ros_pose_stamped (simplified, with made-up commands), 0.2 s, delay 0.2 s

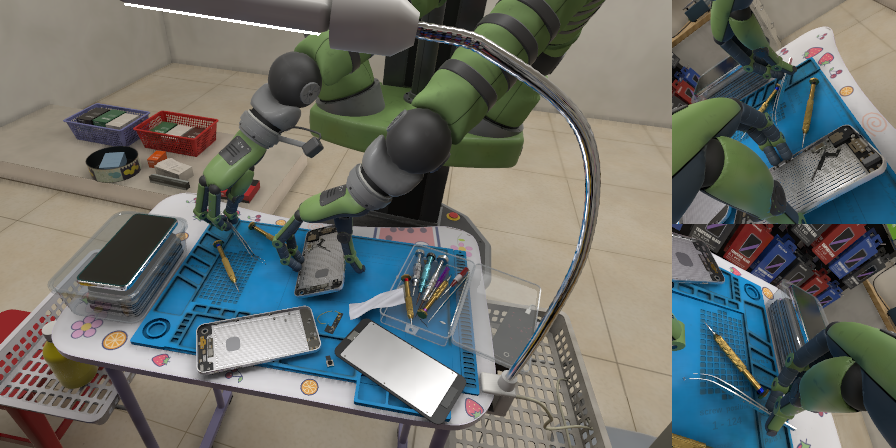R 617 -236 46, -10 -24 -96, 87 -50 3, 1, tips 15 31 146, 24 48 144, 6 46 144. L 642 -58 21, 0 -1 -100, -19 98 -1, 81, tips 15 11 144, 23 -84 144, 6 -85 144. Camera 1110 80 477, -76 -20 -61, -28 96 3
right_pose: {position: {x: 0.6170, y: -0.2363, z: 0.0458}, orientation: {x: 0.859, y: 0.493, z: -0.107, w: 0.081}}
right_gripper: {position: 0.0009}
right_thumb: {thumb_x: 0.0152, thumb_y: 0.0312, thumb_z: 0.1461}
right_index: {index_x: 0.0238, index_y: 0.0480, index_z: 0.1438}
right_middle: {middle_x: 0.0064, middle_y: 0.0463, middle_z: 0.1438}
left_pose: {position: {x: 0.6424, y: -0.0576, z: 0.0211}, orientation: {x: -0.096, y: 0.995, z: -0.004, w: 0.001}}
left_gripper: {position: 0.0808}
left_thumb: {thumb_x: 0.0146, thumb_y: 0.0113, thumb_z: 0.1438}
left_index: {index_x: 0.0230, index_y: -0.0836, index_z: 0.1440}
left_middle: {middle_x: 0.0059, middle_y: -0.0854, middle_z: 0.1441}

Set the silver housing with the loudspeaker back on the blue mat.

right_pose: {position: {x: 0.6170, y: -0.2363, z: 0.0460}, orientation: {x: 0.859, y: 0.493, z: -0.107, w: 0.080}}
right_gripper: {position: 0.0000}
right_thumb: {thumb_x: 0.0142, thumb_y: 0.0353, thumb_z: 0.1461}
right_index: {index_x: 0.0234, index_y: 0.0464, index_z: 0.1431}
right_middle: {middle_x: 0.0062, middle_y: 0.0455, middle_z: 0.1431}
left_pose: {position: {x: 0.6422, y: -0.0573, z: 0.0202}, orientation: {x: -0.096, y: 0.995, z: -0.002, w: 0.001}}
left_gripper: {position: 0.0860}
left_thumb: {thumb_x: 0.0146, thumb_y: 0.0144, thumb_z: 0.1433}
left_index: {index_x: 0.0230, index_y: -0.0873, index_z: 0.1439}
left_middle: {middle_x: 0.0059, middle_y: -0.0880, middle_z: 0.1441}
